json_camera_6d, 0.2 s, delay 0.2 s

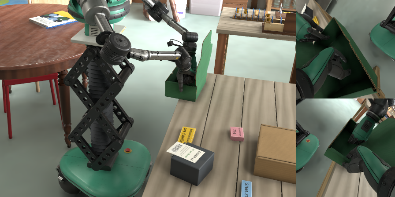R 156 -43 1878, -6 92 39, 32 -35 88, 0, tips 16 45 123, 15 63 123, 6 46 61, -10 43 56, -22 41 51. L 199 -89 2032, 18 74 65, 27 -67 69, 15, tips 15 -26 125, 15 -67 125, 7 -44 74, -10 -40 66, -22 -39 59. Base. Camera 1710, 3 -88 -48
{"right": {"position": [0.156, -0.043, 1.878], "rotation": [-0.945, -0.175, 0.276, 0.322, -0.352, 0.879], "gripper": 0.000, "thumb": [0.016, 0.045, 0.123], "index": [0.015, 0.063, 0.123], "middle": [0.006, 0.046, 0.061], "ring": [-0.010, 0.043, 0.056], "little": [-0.022, 0.041, 0.051]}, "left": {"position": [0.199, -0.089, 2.032], "rotation": [-0.947, -0.051, 0.318, 0.269, -0.668, 0.694], "gripper": 0.015, "thumb": [0.015, -0.026, 0.125], "index": [0.015, -0.067, 0.125], "middle": [0.007, -0.044, 0.074], "ring": [-0.010, -0.040, 0.066], "little": [-0.022, -0.039, 0.059]}, "base": [0.000, 0.000, 0.000]}

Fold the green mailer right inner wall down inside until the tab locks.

{"right": {"position": [0.156, -0.035, 1.885], "rotation": [-0.946, -0.178, 0.273, 0.315, -0.295, 0.902], "gripper": 0.000, "thumb": [0.017, 0.056, 0.118], "index": [0.017, 0.056, 0.122], "middle": [0.006, 0.043, 0.073], "ring": [-0.010, 0.041, 0.065], "little": [-0.021, 0.039, 0.059]}, "left": {"position": [0.199, -0.085, 2.036], "rotation": [-0.947, -0.056, 0.316, 0.270, -0.674, 0.688], "gripper": 0.020, "thumb": [0.015, -0.026, 0.125], "index": [0.014, -0.078, 0.127], "middle": [0.006, -0.044, 0.074], "ring": [-0.010, -0.040, 0.066], "little": [-0.021, -0.039, 0.059]}, "base": [0.000, 0.000, 0.000]}
